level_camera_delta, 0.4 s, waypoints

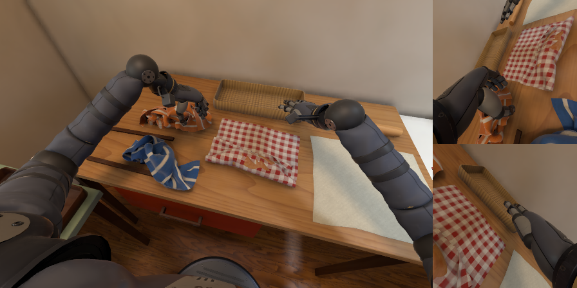R 258 462 429, 0 99 14, -4 -14 99, 28, tips 57 103 74, 27 143 97, 4 150 106, -18 145 98, -40 123 85. L -76 437 449, 0 100 0, -86 0 -51, 50, tips 15 -15 124, 21 -79 125, 4 -79 126, -13 -80 122, -27 -82 110. Base. Head 15 52. Camera 1409, 0 79 62, 100 0 0

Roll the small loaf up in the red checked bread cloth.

R500500499500500500504t512488507i499492507m500501498r500499501l500499500 L501500499500500500501t500500500i500500500m500500500r500500500 B500500500
